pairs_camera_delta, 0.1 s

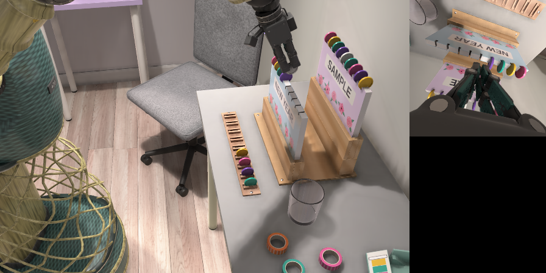R 226 -198 1062, 44 63 64, -13 -66 74, 5. Camera 874, -2 -74 -67

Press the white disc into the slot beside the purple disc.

position x=+0 y=+0 z=+0 rotation rx=-0.1 ry=+0.0 rz=+0.0 grip=-5
